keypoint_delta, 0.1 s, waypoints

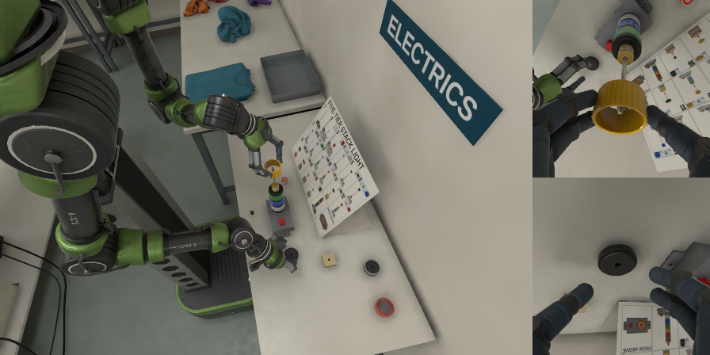R -14 887 298, 37 87 32, -54 -8 84, 55, tips 0 -36 145, 12 35 147, -12 36 147. L -43 657 483, 29 91 -30, 64 4 76, 42, tips 0 30 145, 12 -30 146, -12 -29 147. Base. Camera 947, -8 83 56, 100 9 0

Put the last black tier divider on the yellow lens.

R506506503497501506500501498t500500500i500500500m500500500 L500554498489501494507503515t500490498i500507498m500509498 B501500500
